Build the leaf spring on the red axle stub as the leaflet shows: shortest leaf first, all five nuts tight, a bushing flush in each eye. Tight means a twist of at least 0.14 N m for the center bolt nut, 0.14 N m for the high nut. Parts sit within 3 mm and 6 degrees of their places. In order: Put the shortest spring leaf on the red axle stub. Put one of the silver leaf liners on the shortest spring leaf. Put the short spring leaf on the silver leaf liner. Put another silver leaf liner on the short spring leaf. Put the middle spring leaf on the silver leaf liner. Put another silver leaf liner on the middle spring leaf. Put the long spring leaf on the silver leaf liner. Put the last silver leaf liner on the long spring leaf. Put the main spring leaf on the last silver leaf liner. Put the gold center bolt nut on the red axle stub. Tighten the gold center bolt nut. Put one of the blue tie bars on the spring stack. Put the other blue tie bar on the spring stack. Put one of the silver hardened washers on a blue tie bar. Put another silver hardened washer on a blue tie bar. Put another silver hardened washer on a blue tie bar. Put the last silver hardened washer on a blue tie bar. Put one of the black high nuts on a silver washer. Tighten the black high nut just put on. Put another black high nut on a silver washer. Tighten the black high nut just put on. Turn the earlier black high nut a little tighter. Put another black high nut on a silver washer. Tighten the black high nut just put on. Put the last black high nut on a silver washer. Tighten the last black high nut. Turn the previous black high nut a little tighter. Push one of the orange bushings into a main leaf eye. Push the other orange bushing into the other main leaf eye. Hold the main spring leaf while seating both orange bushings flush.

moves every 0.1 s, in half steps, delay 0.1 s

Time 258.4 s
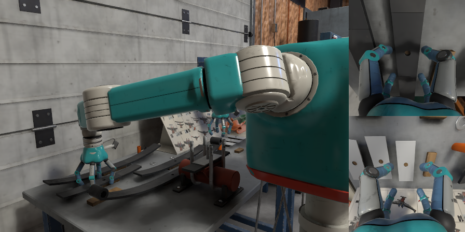C510 R554578572500600500401500487073t500456623i543500623m500543623r457500623e616507538 L432590457500600500600500509080t500547623i546500623m500453623r453500623e462519393

Lt500495500i495500500
Lt500495500i495500500m500505500r505500500
Lt500495500i495500500m500505500r505500500
Lt500495500i495500500m500505500r505500500
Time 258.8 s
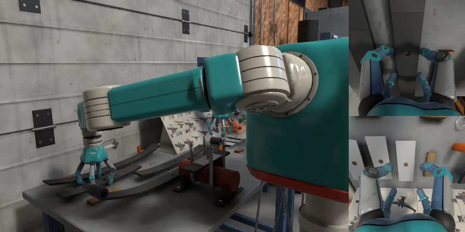C510 R554578572500600500401500487073t500456623i543500623m500543623r457500623e616507538 L432590457500600500600500509071t500542623i542500623m500457624r458500623e462519393

Lt500498500i495500500m500505500r505500500
Lt500501500i495500500m500505500r499500500
Li499500500m500506500r499500500
Lt500494499i493500499m500507498r508500499
Lt500482496i479500494m500520494r524500494
Lt500474492i467500487m500532487r536500487
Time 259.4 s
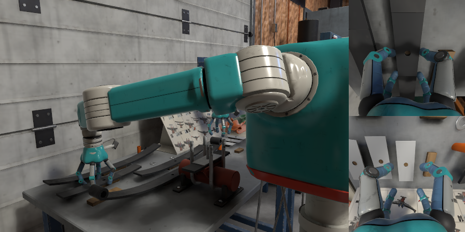C510 R554578572500600500401500487073t500456623i543500623m500543623r457500623e616507538 L432590457500600500600500509063t500540623i537500623m500464623r461500623e462519393

Lt500473490i466500484m500535484r537500484
Li466500485
Lt500475491
Lr535501485
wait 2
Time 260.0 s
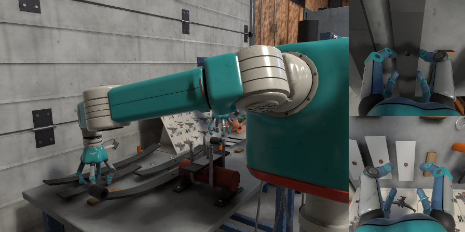C510 R554578572500600500401500487073t500456623i543500623m500543623r457500623e616507538 L432590457500600500600500509059t500537623i535500622m500465623r463500623e462519393

L501492498
L501486498
L501480498
L503474500
L514464498
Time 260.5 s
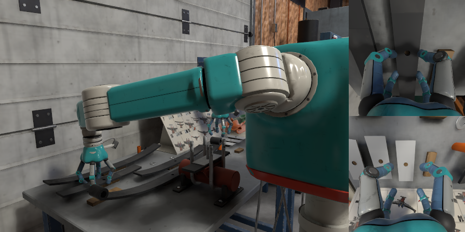C510 R554578573500600500401500487073t500456623i543500623m500543623r457500623e616507538 L432589457500600500600500509059t500537623i535500623m500465623r463500623e462519393

L529456494
L546448491
L561446488i467501485m499533485r535501485
L568448488
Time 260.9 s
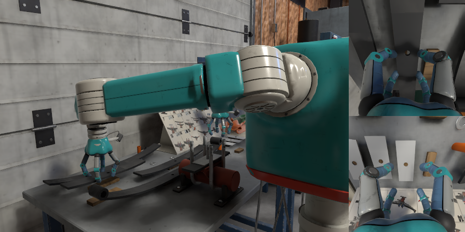C510 R554578573500600500401500487073t500456623i543500623m500543623r457500623e616507538 L438582456500600500600500509059t500537623i535500623m500465623r463500623e460514388

L569450486
L569450486502500497500
L569452486i467501485m499533485r535501485
L571452485i467501485m499533485r535501485
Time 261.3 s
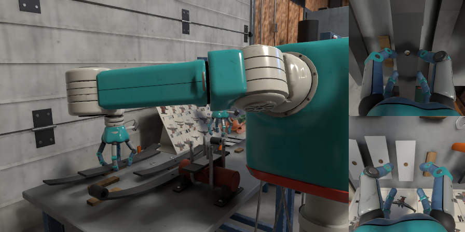C510 R554578573500600500401500487073t500456623i543500623m500543623r457500623e616507538 L453572454500600500600500509058t500537623i535500623m500465623r463500623e458509382

L572452486i467501485m499533485r535501485
L569452486i467501485m499533485r535501485
L569452486i467502485m499533485r535502485
L569452486i467502485m499533485r535502485
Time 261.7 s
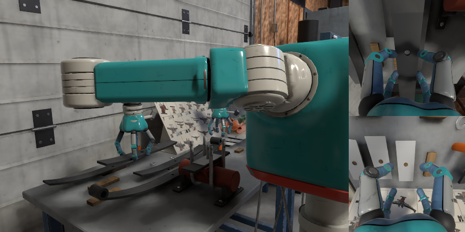C510 R554578572500600500401500487073t500456623i543500623m500543623r457500623e616507538 L468563451500600500600500509058t500537623i535500623m500465623r463500623e457505379

L571452485i467502485m499533485r535502485
L572452486i467502485m499533485r535502485
L572458486i467502485m499533485r535502485
L574462487i467502485m499533485r535502485
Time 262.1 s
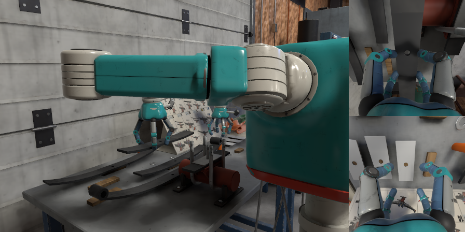C510 R554578572500600500401500487073t500456623i543500623m500543623r457500623e616507538 L484554448500600501600500509058t500537623i535500623m500465623r463500623e457500380

L576468484i467502485m498533485r535502485
L579474484502500497500i467502485m498533485r535502485
L579482484i467502485m498533485r535502485
L574488487i467502485m498533486r535502485
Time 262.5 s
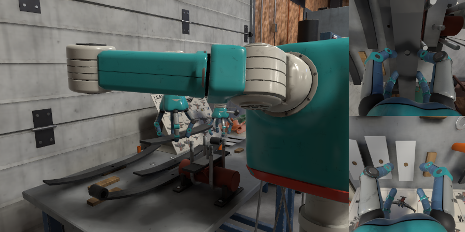C510 R554578572500600500401500487073t500456623i543500623m500543623r457500623e616507538 L500548445501600501600499509058t500537623i535500623m500465623r463500623e458498385

L565492488i467502485m498533486r535502485
L553496489i467502485m498533486r535502485
L540496490i467502485m498533486r535502485e507496520
L528496493i467502485m498533486r535502485e507492515
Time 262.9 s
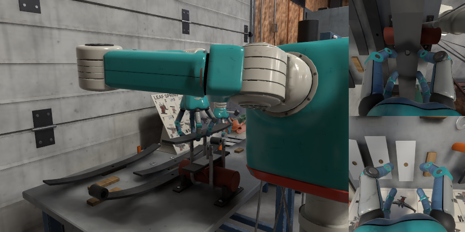C510 R554578572500600500401500487073t500456623i543500623m500543623r457500623e616508538 L515548442501600501600499509058t500537623i535500623m500465623r463500623e461497394

L518494496i467502485m498533486r535502485
Li467502485m498533486r535502485
Li467502485m498533486r535502485
L501494498i467502485m498533486r535502485
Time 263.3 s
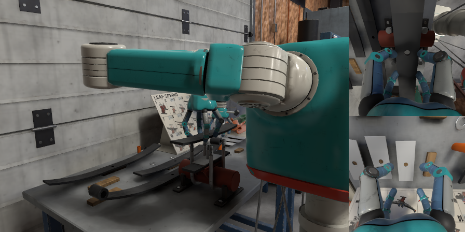C510 R554578572500600500401500487073t500456623i543500623m500543623r457500623e616507538 L518548442501600501600499509058t500537623i535500623m500465623r463500623e462496396

Li467502485m498533486r535502485
Li467503485m498533486r535503485
Li467503485m498533486r535503485
Li467503485m498533486r535503485
Li467503485m498533486r535503485
Li467503485m498533486r535503485
Li467503485m498533486r535503485
Li467503485m498533486r535503485
Li467503485m498533486r535503485
Li467503485m498533486r535503485
L501494498i467503485m498533486r535503485
Li467503485m498533486r535503485
Li467503485m498533486r535503485
Li467503485m498533486r535503485
Li467503485m498533486r535503485
L502498497i467503485m498533486r535503485
L502506497502500497500i467503485m498533486r535503485
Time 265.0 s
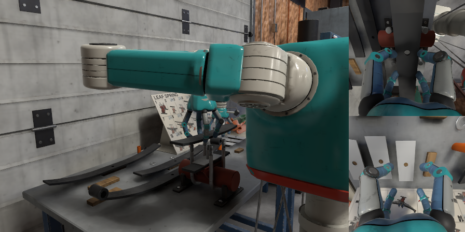C510 R554578572500600500401500487073t500456623i543500623m500543623r457500623e616507538 L518549442501600501600499509058t500537623i535500623m500465623r463500623e462497396

L501512498i467503485m497533486r535503485
L500516497504502498500i467503485m497533486r535503485
L501514498504502498500i467503485m497532486r535503485
L501508498502500497500i467503485m497532486r535503484
